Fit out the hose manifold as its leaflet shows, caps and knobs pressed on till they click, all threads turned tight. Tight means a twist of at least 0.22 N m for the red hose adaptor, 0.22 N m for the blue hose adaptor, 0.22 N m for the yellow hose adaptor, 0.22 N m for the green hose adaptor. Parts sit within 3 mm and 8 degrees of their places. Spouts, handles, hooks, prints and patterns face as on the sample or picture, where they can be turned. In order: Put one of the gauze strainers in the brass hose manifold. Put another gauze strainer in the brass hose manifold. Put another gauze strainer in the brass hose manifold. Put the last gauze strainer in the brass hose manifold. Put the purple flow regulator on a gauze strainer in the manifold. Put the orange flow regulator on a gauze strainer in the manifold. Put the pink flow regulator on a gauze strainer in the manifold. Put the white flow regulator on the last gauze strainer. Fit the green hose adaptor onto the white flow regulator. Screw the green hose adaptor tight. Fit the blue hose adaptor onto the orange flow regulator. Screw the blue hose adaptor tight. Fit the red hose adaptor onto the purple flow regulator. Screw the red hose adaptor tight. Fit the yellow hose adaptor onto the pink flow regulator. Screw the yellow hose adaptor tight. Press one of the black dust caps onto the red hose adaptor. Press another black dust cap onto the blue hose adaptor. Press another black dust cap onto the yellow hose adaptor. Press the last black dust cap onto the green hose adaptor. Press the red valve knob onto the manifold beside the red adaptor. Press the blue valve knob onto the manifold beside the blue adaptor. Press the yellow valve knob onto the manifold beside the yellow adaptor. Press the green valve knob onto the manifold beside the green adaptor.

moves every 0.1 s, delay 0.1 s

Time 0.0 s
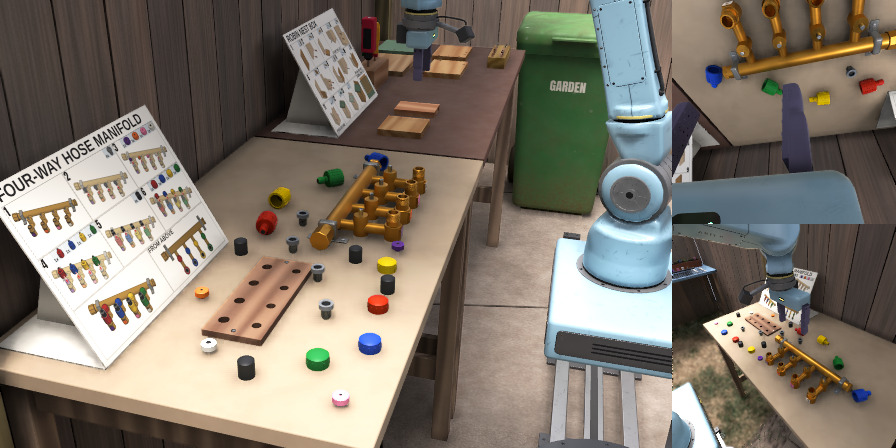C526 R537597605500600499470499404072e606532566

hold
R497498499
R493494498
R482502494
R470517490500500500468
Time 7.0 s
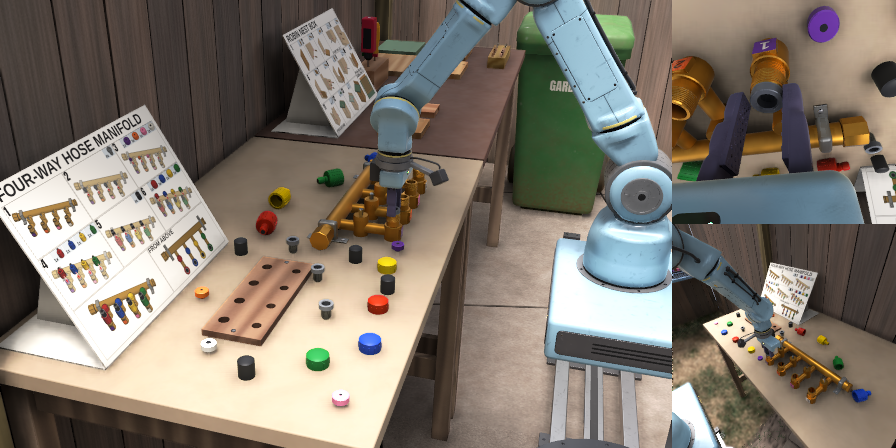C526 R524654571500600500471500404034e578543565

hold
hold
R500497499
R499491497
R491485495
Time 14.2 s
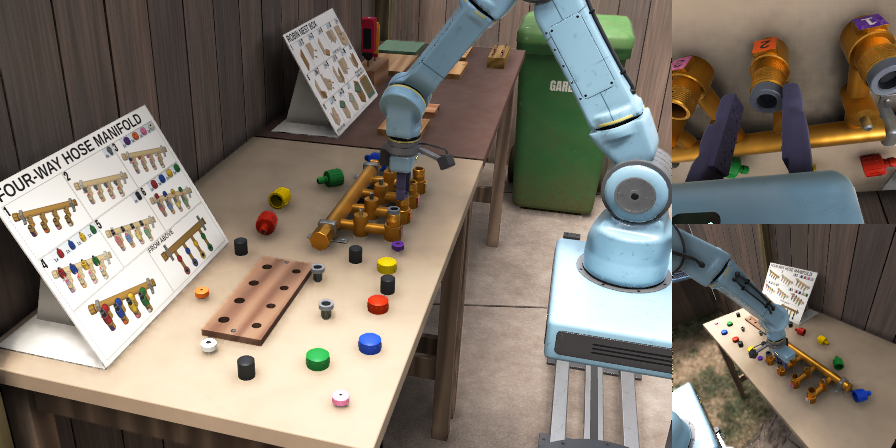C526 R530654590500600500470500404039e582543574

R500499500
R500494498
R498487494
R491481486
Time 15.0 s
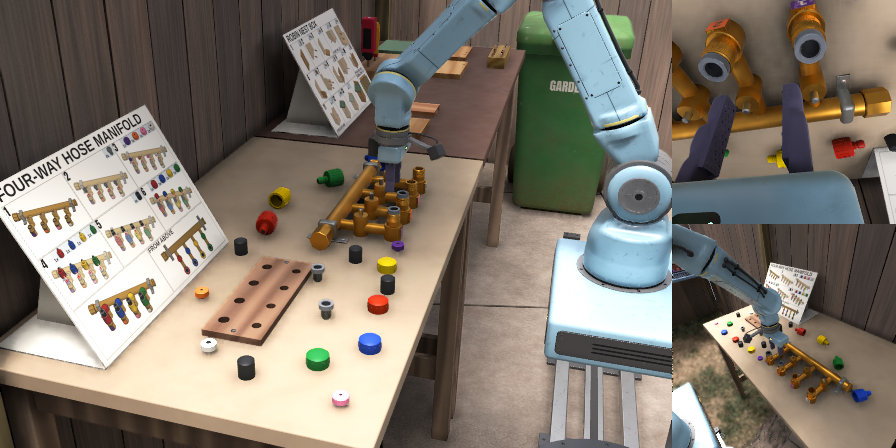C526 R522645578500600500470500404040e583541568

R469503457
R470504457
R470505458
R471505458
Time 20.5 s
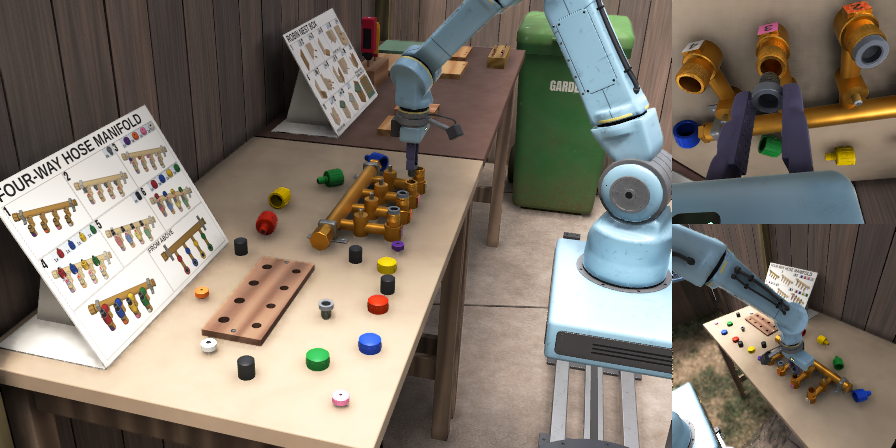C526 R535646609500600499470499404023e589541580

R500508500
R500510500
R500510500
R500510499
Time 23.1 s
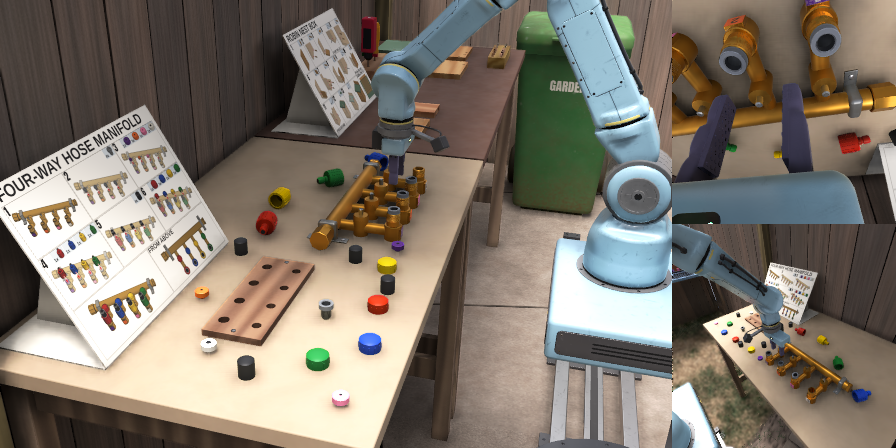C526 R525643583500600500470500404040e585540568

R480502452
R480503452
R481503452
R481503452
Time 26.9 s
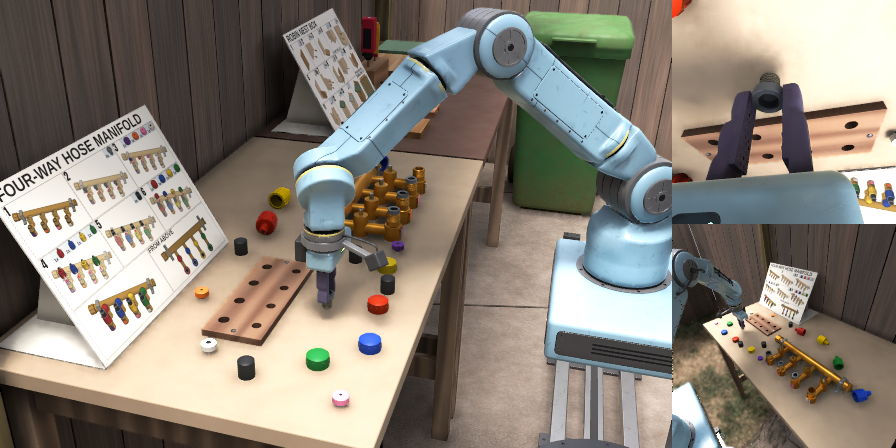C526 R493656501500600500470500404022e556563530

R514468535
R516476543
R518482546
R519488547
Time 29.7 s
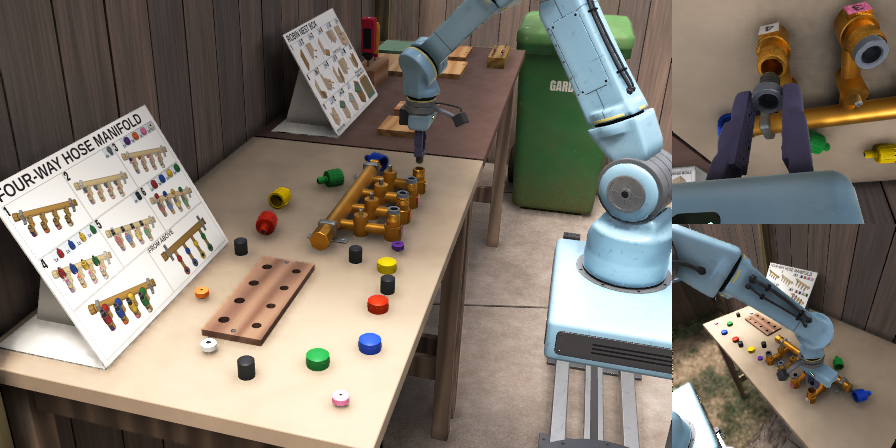C526 R541646628501600500471500404022e589544587

hold
R499503500
R499507500
R499510500
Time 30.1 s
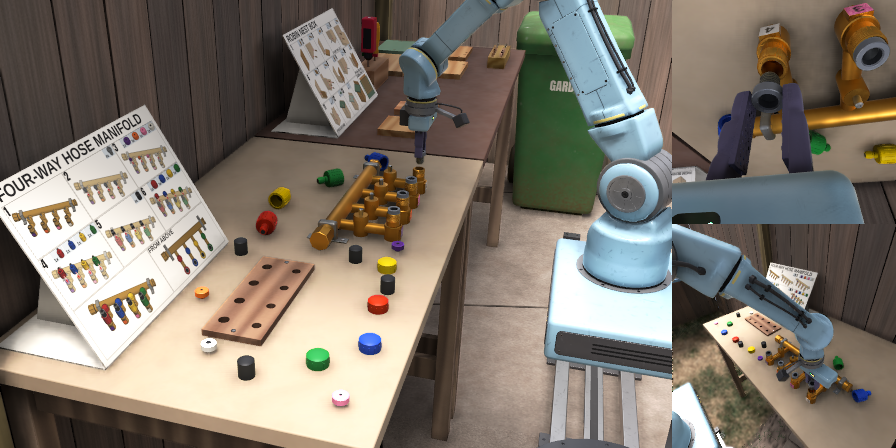C526 R541646628500600500470500404022e589544588

R499511499
R500511499
R500510500
R500509500
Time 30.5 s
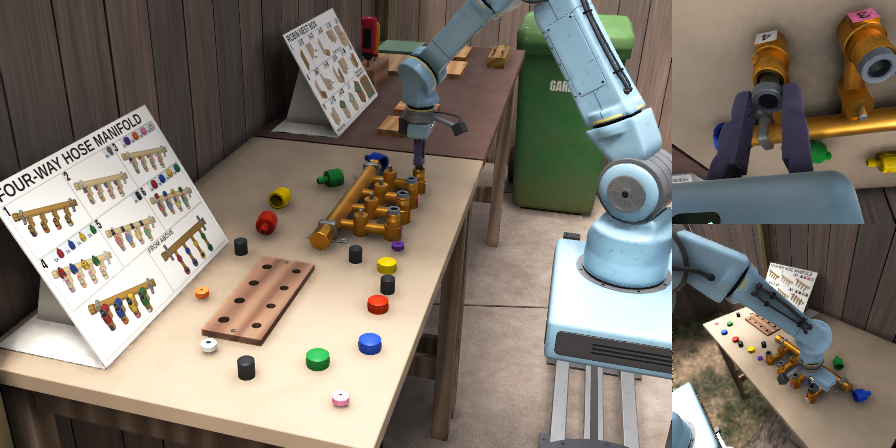C526 R541651628501600500470500404022e587546589

R500508500
hold
R500501500
hold
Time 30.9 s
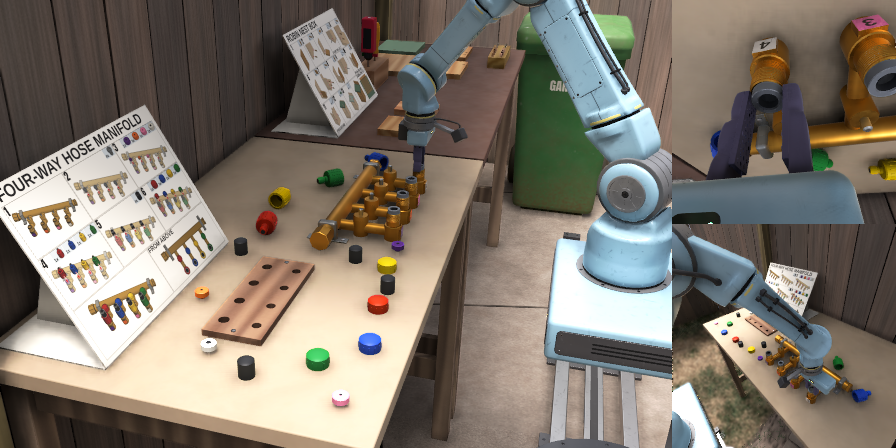C526 R541654628501600500470500404022e586547590

hold
R500500500500500501518
hold
hold
hold
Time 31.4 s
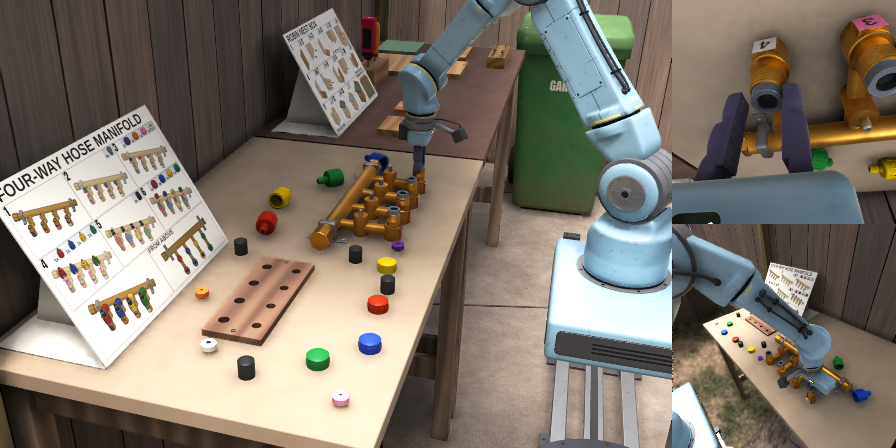C526 R541654628500600500470500404035e586547590

hold
hold
R500497499
R499490497
R496483489500504500500
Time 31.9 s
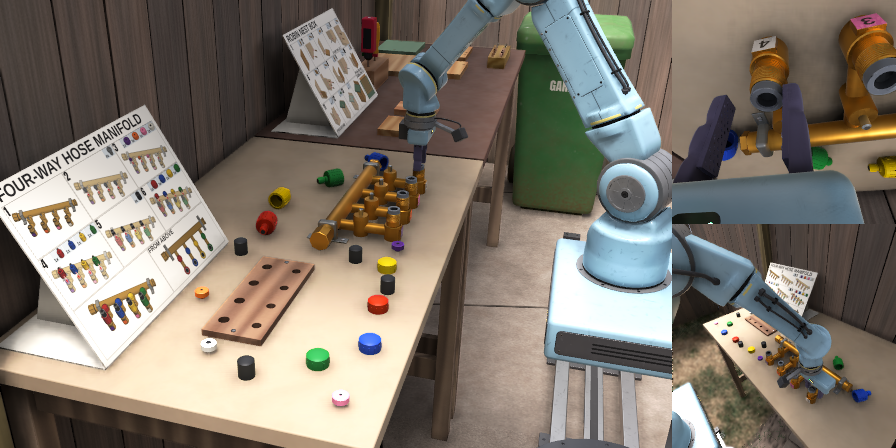C526 R541653628500600500470500404041e586547590

R492477477500510500500
R489479464500513500500
R487486455500514500500
R486494451500513500500
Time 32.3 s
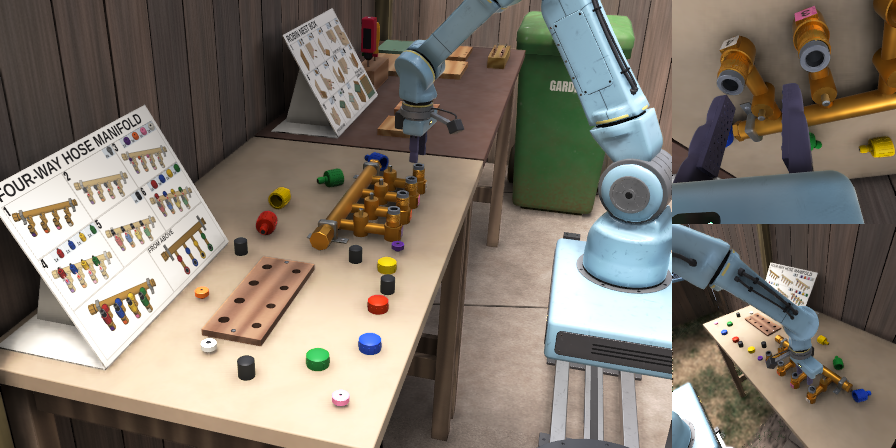C526 R538645618500600500459500409041e588542581

R485498448499513500500
R486499448499513500500
R485500449500513500500
R485500449500512500500
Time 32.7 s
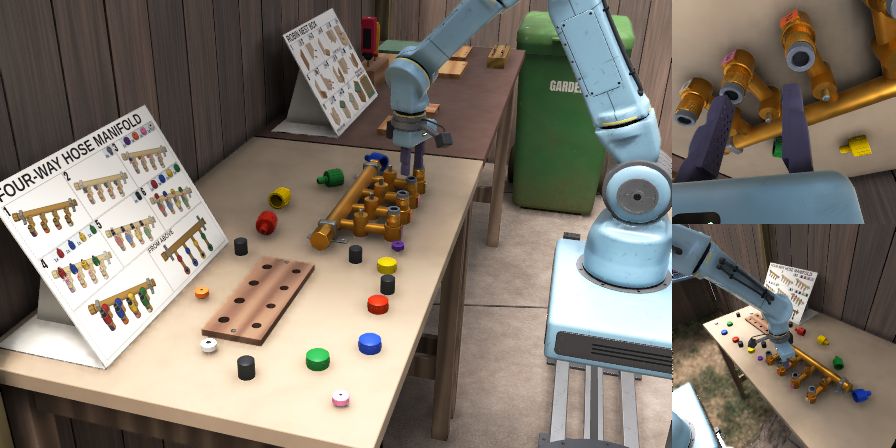C526 R532643596500600500441500419041e587539569

R486501448499513500500
R486506449499514500500
R486513452500515500500
R488523459500516500500e480509485
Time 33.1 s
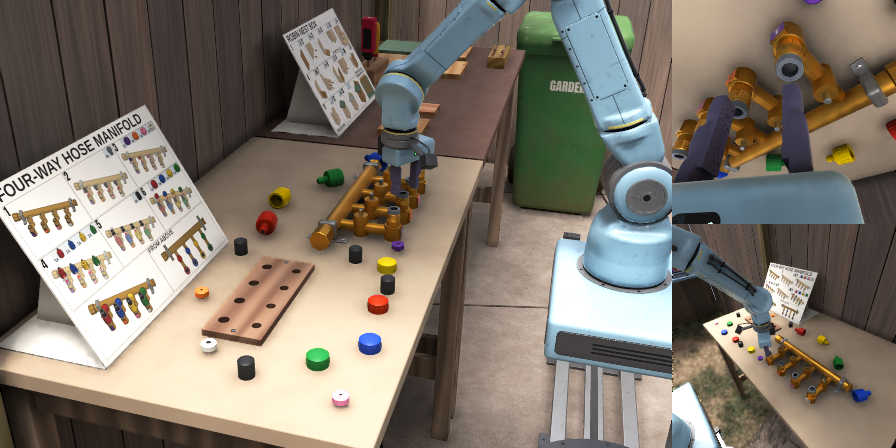C526 R526644574500600500426500432041e585539559

R491533469499515500500
R494533482499512500500
R497525492500508500500
R500514498500505500500
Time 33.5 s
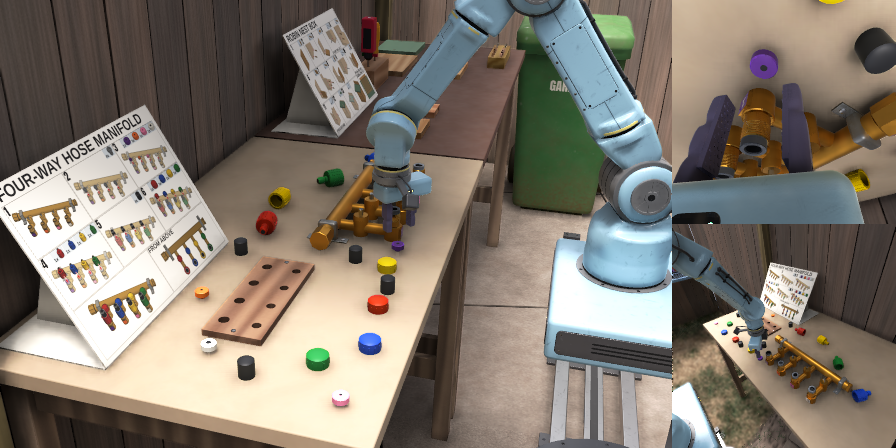C526 R522658560501600500413500451041e575544553

hold
R500501500
hold
hold
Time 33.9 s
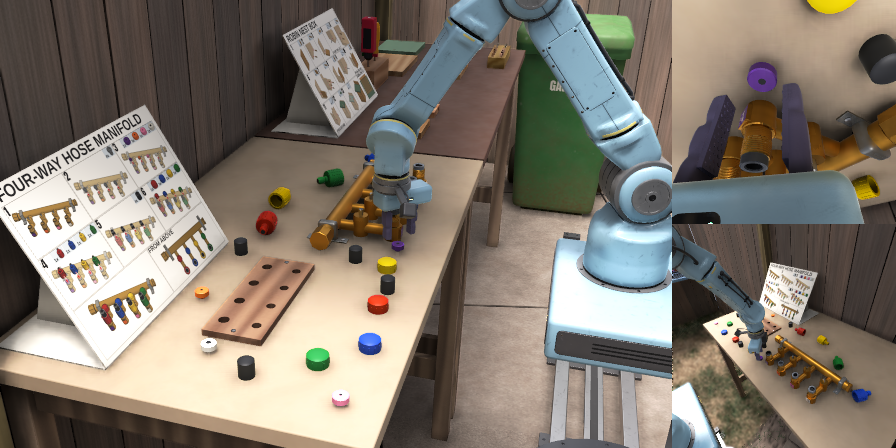C526 R522660560500600500411500454041e572546553

R501506500
R502512500
R502515500
R503513501500500501478
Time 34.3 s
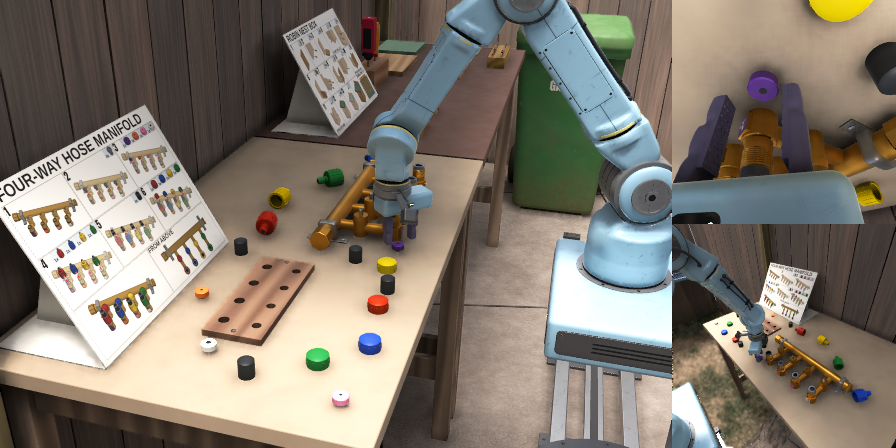C526 R523663560501600500411500454041e570547553

R503507501
R502502501500500500500
hold
hold
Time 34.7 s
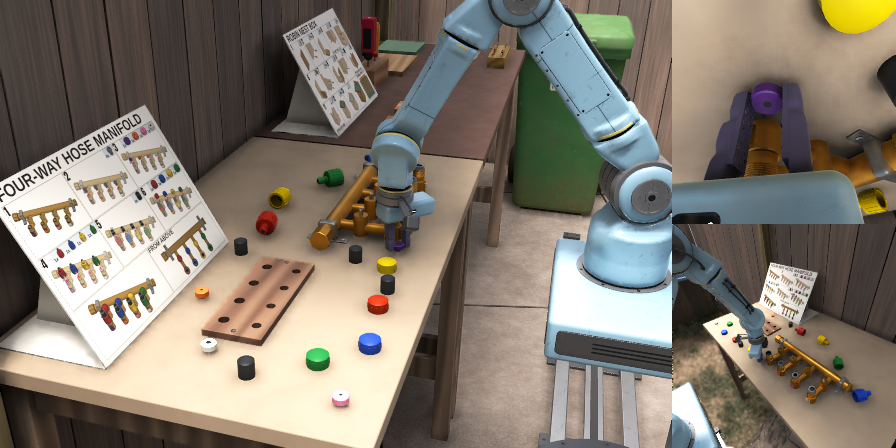C526 R524667560500600500411500454023e569548554

hold
R500500500500500500491
hold
hold
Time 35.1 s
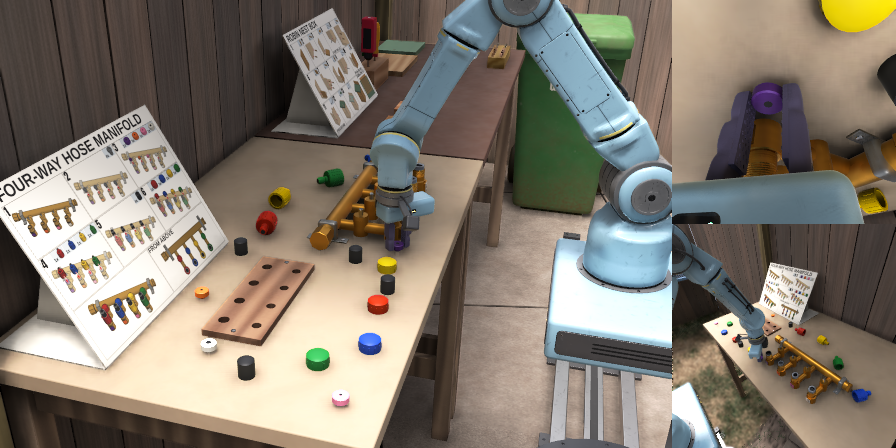C526 R524666560500600500411500454022e569548554

R500494500
R500487500500497500500
R501475500500487500500
R501465501500477500500
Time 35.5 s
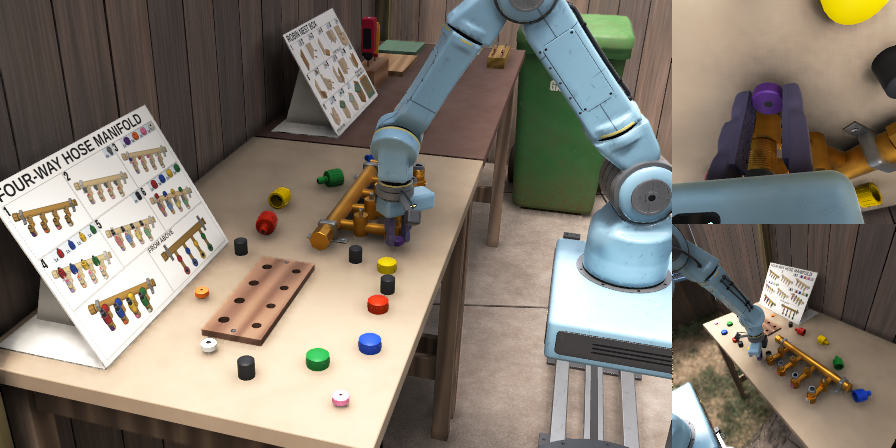C526 R524664560500600500412500452022e570547554

R501460507500470500500
R499464514500467500500
R498475523500468499500
R497488527501471500500
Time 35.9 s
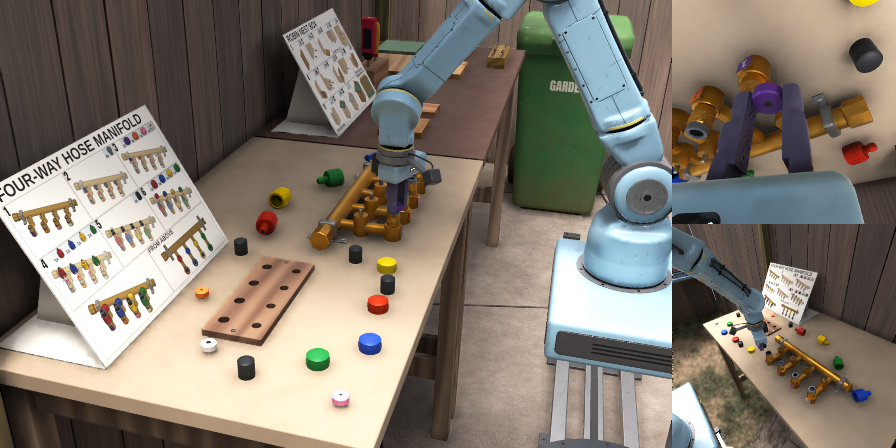C526 R524647564500600500444500417022e581540558

R498501520500479500500
R500507508500487500500
R500506502500493500500
hold
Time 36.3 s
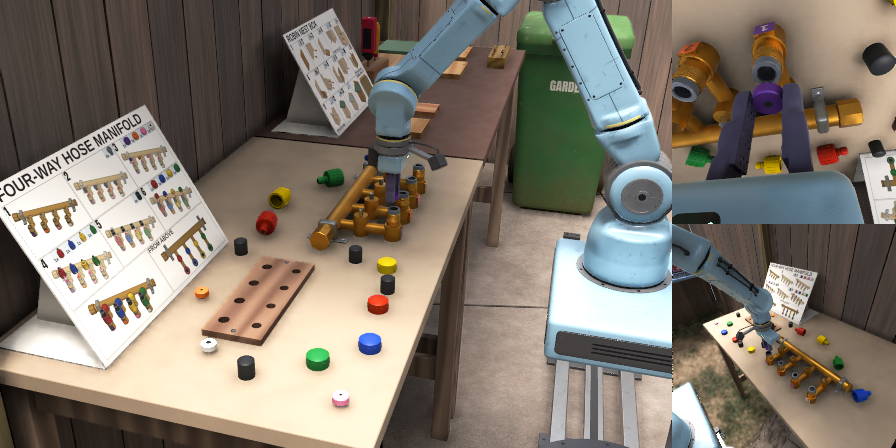C526 R523647571500600500468500405022e582541564

hold
hold
R502505500
R504510501
R503512501
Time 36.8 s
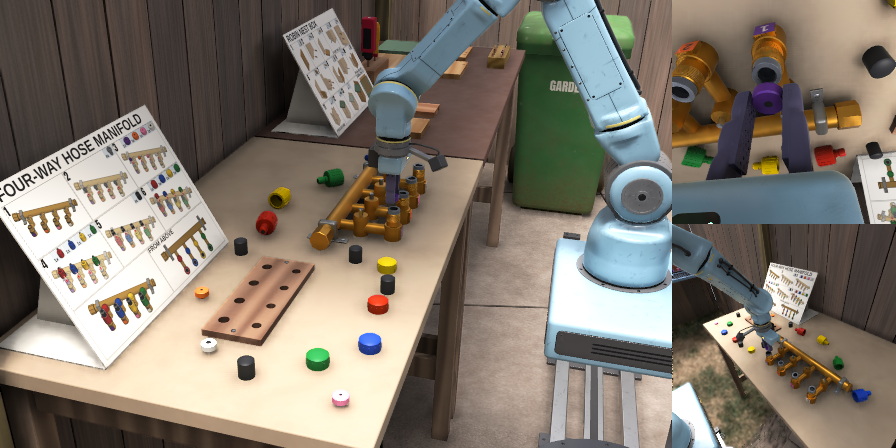C526 R523648571500600500470500404022e582541564

R501511500
R500507500
hold
hold
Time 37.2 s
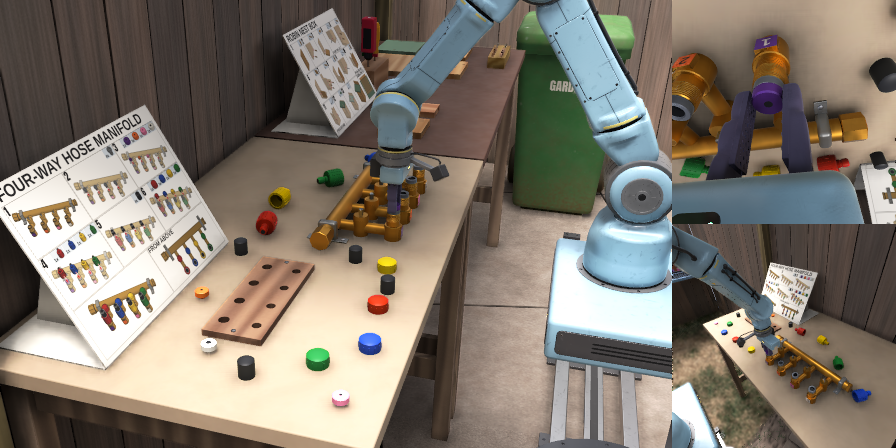C526 R524652571500600500470500405022e579542564

hold
R500501500500500500518
hold
hold
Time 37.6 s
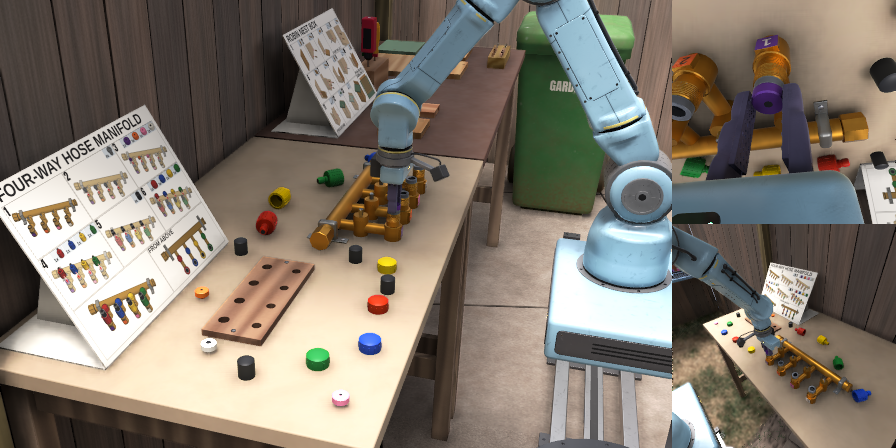C526 R524652571500600500470500405025e579542564

R499500500
hold
hold
R500496499
R499490496
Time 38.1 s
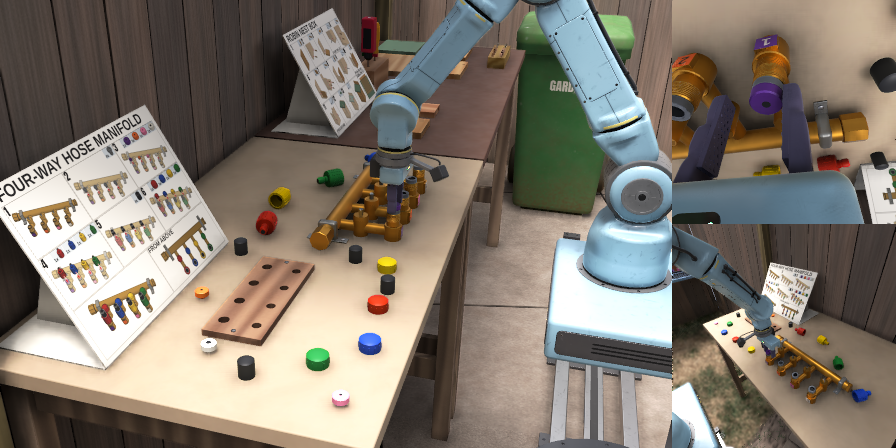C526 R524652571500600500470500405041e579542564

R493483492500498501500
R482477486500495503500
R471480480499493504500
R462489474499492504500
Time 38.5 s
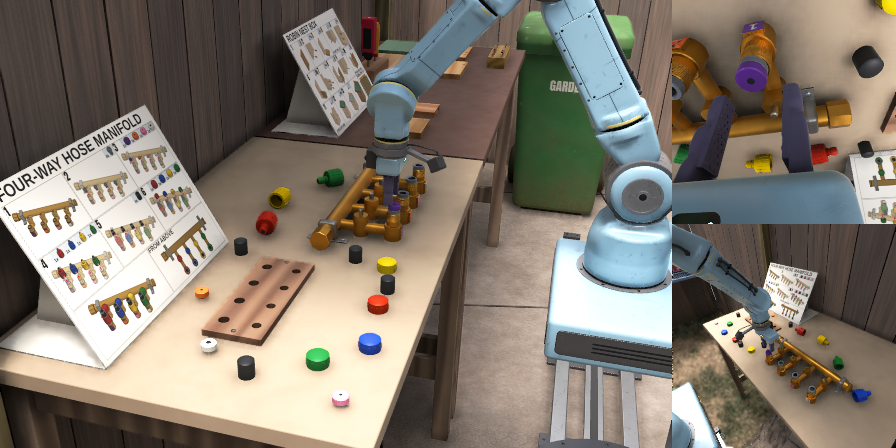C526 R520645568498600500474499404041e582541562

R458498471500492504500
R456502470500493505500
R457504470499493505500
R456506471499493504500
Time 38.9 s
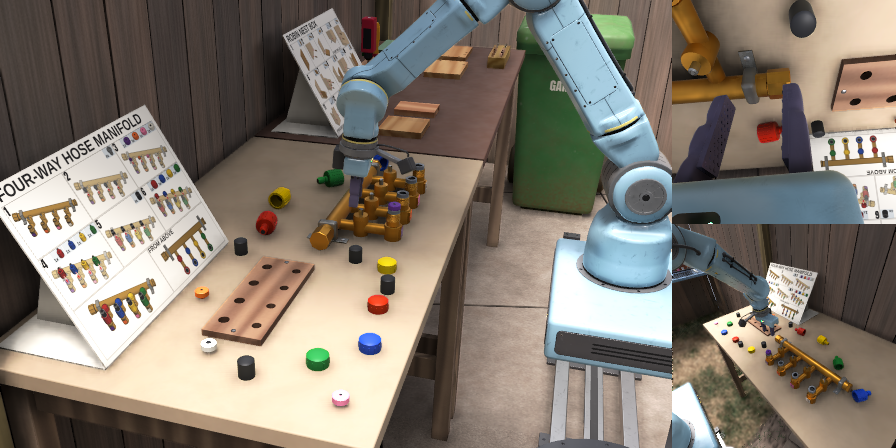C526 R503643556492600499485497401041e573545559

R456506471500493504500
R457506471500494505500
R457506470500494505500
R456507471500493504500
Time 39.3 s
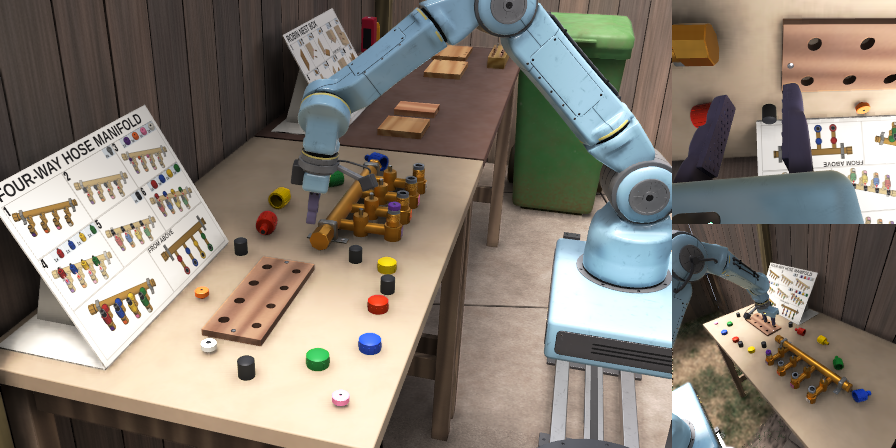C526 R484645543486599497496496400041e561555554

R456508471501493504500
R456508471501493505500
R457509471500493505500
R457511472500493505500
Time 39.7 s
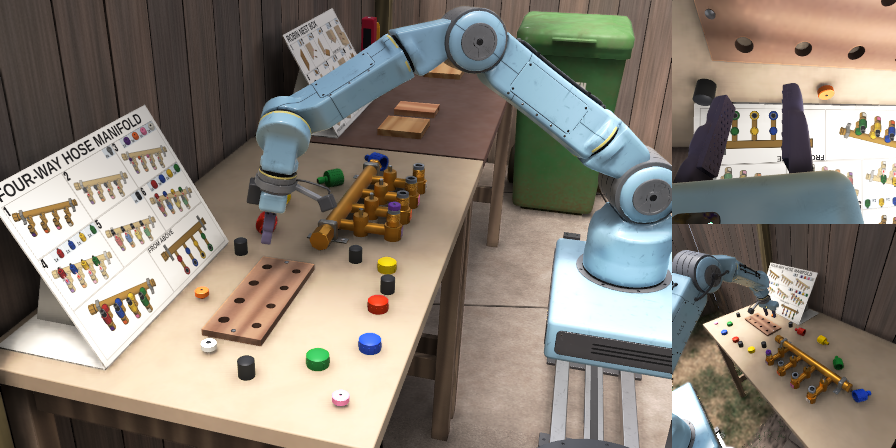C526 R465648530481598496507497400041e549568548

R460515474501493505500
R463519475501493505500
R472521482501494505500
R484519490501496504500
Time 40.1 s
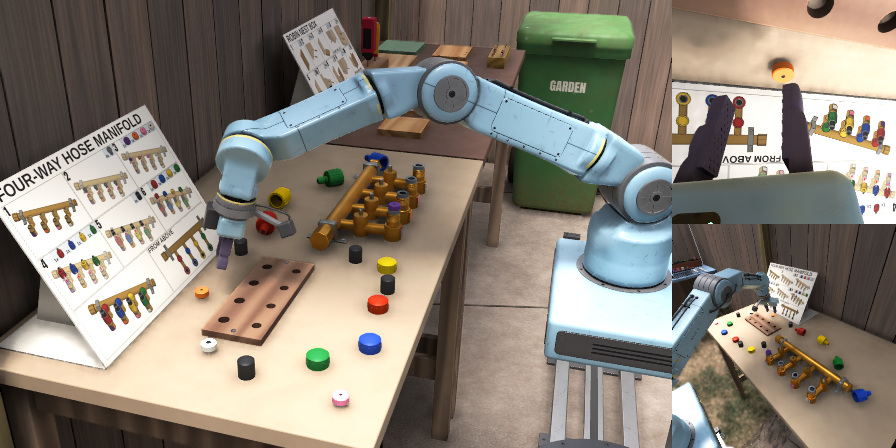C526 R447654518475597494518498402041e538588540

R494512497500498502500
hold
hold
R500499500
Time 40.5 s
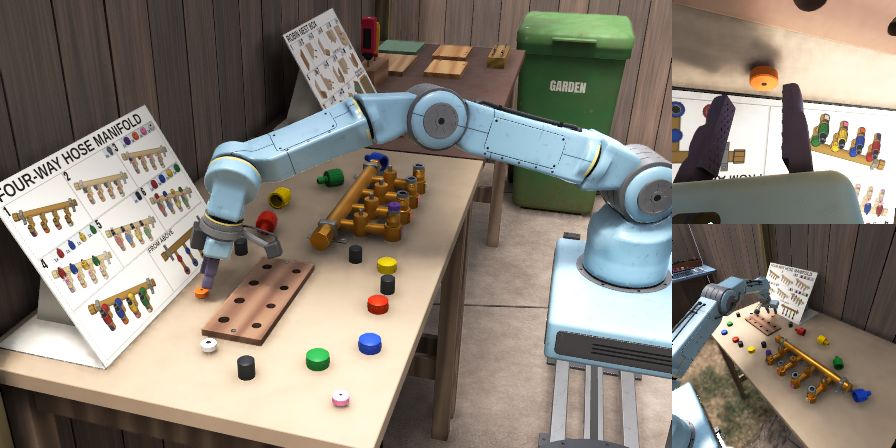C526 R443660515472596493522500402041e535595538

hold
R498504500
R496509500
R495513500
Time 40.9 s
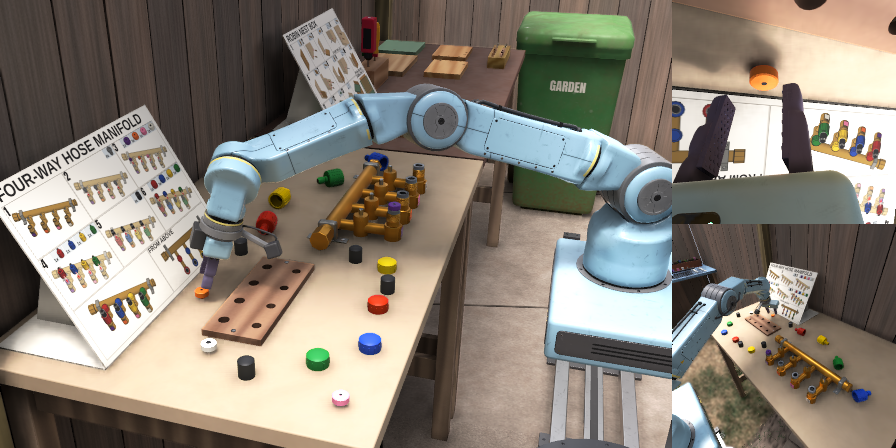C526 R443660515472596493522500402041e535596538

R495513501
R496509502500500500478
R498505502
hold
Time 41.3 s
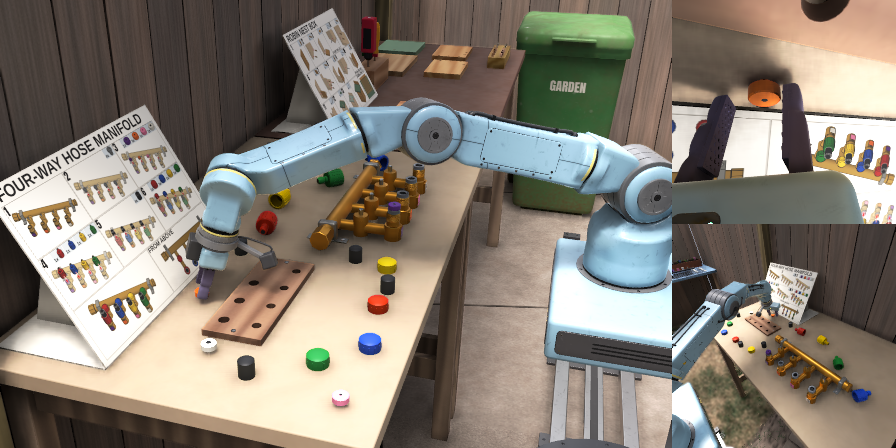C526 R441665515472596493522500402037e533601537

hold
hold
R500500501500500500491
hold
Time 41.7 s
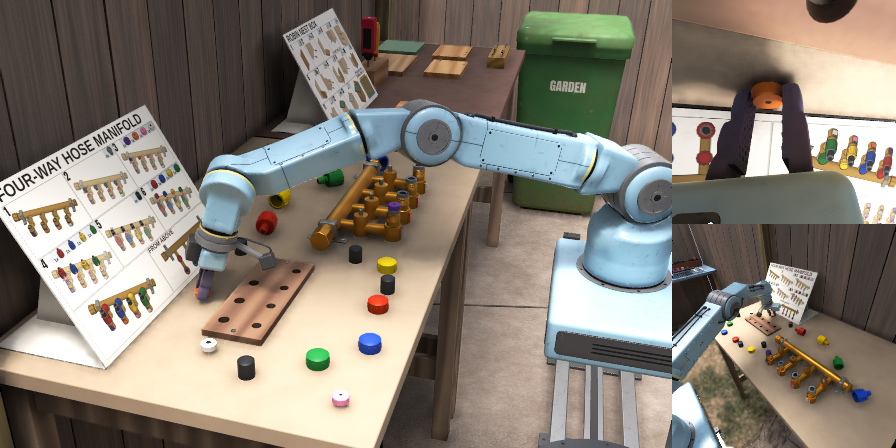C526 R441666516472596493522500402023e533602537

hold
hold
R500493500
R501483500
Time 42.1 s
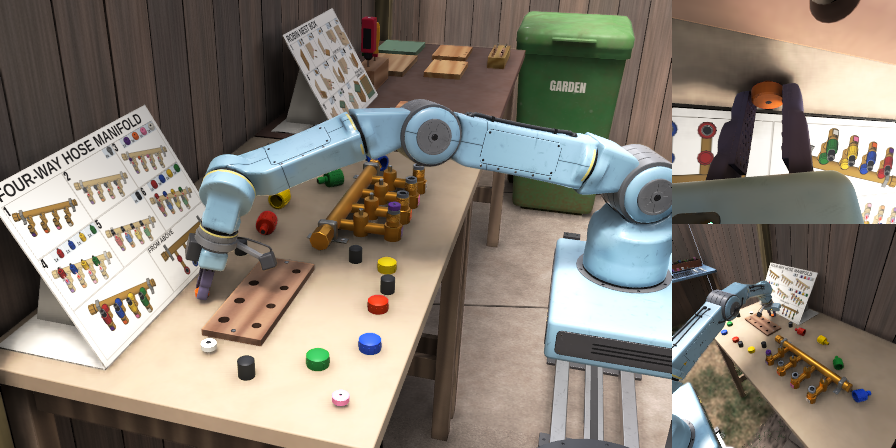C526 R441666516472596493522500402022e533601538

R505470503
R510461508
R519461517
R528467523
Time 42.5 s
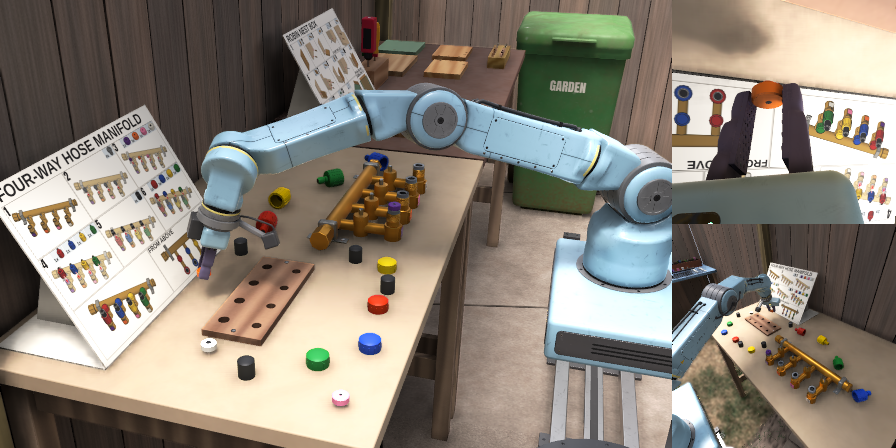C526 R443654517472596493522500402022e536593539

R535474528
R539481530
R540488532
R541492534
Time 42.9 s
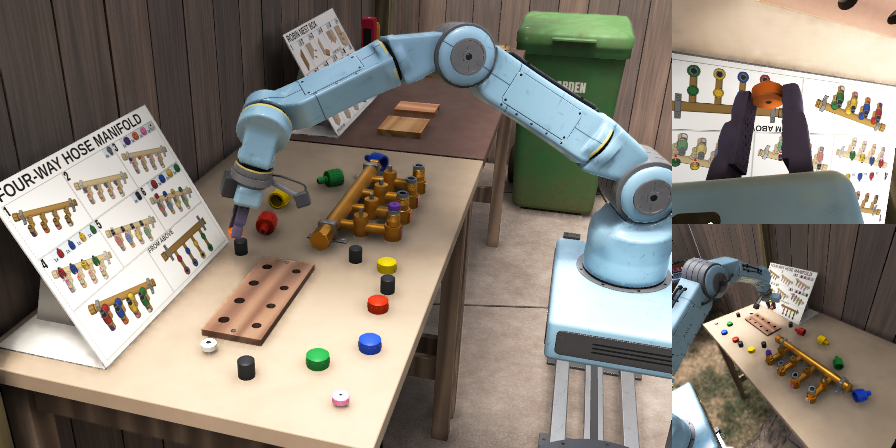C526 R455643527471596493522500402022e548570549

R542495534
R542496533
R542497534
R541498534
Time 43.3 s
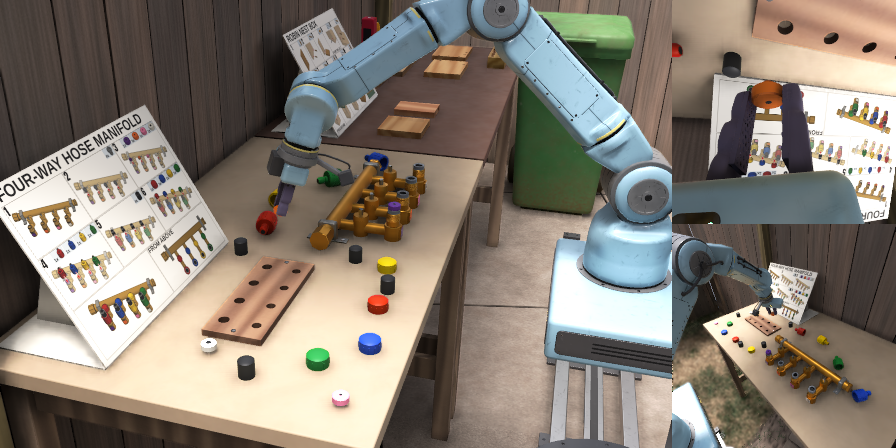C526 R475640544471596493522500402022e562554558

R541498534
R542498534
R542497534
R542498534
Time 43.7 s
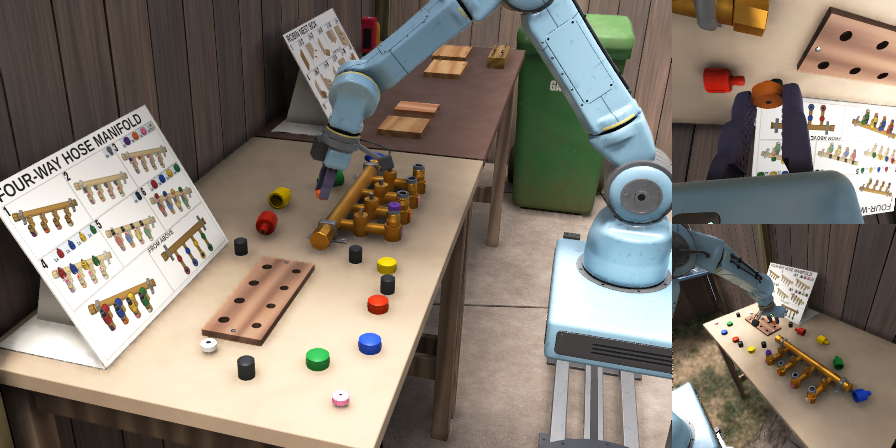C526 R493639559471596493522500402022e575545566

R542499534
R542500534
R542502534
R541505534
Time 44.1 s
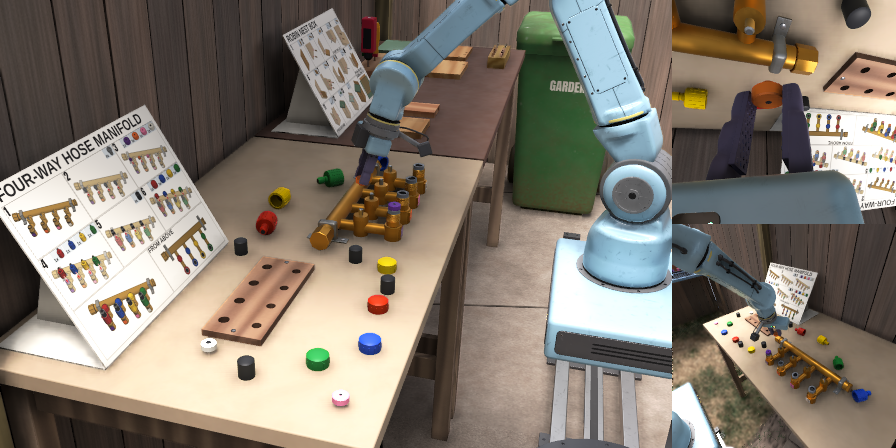C526 R512638574472596493522500402022e589539572

R539510532
R534515528
R523517519
R511515509
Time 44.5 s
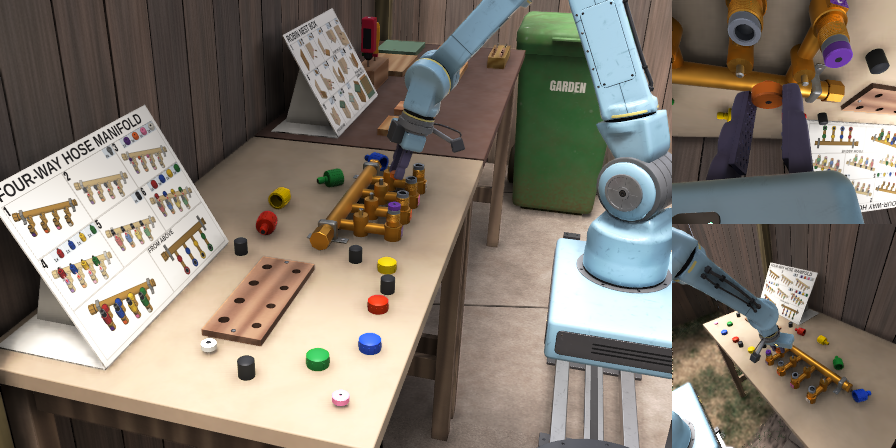C526 R527641586472596493522500402022e599537578

R504510503
hold
hold
hold
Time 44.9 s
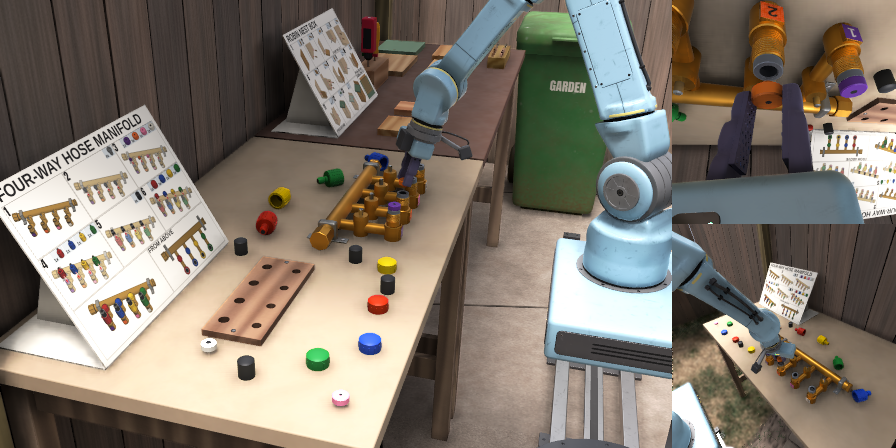C526 R532647590472596493522499402022e599538581

R498505499
R497510499
R498512499
R500510500
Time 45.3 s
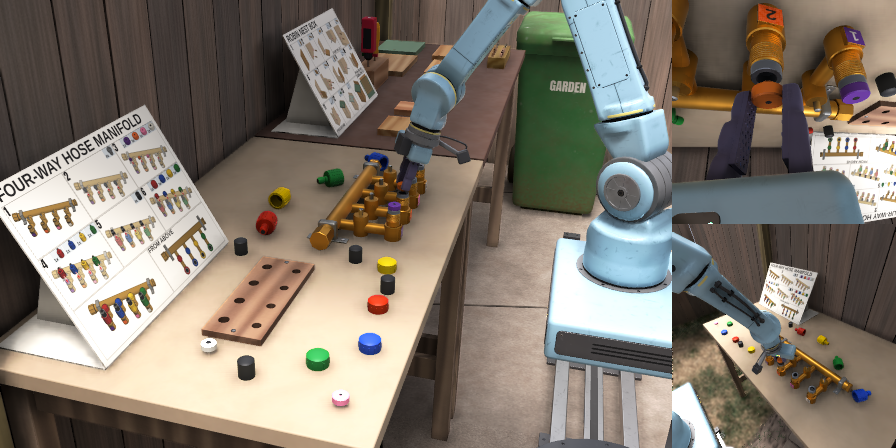C526 R531650590472596493522499402022e597539582

R500506500
hold
hold
R500500500500500500518
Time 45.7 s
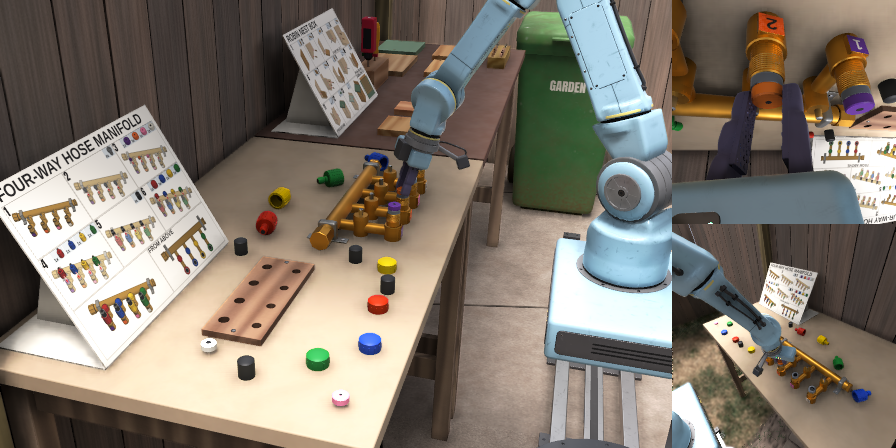C526 R531652590472596493522499402022e595540583

hold
hold
hold
R500499499
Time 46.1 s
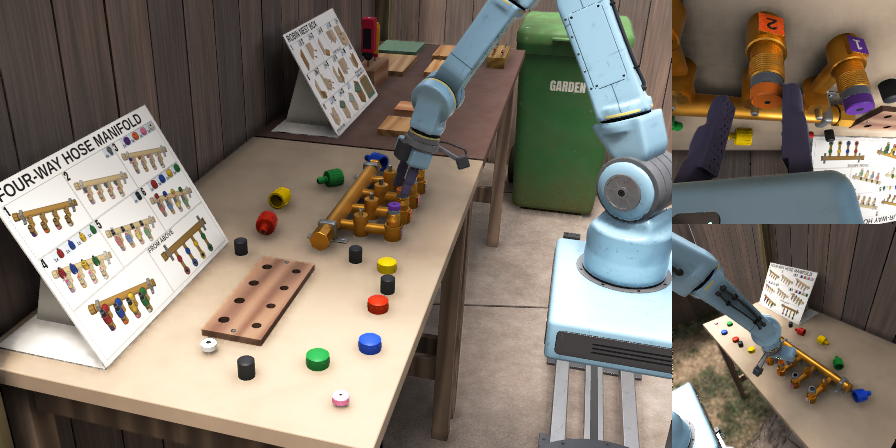C526 R531652590472596493522499402040e595540583

R501493497
R500486494
R497478484500502499500
R493474473500505497500
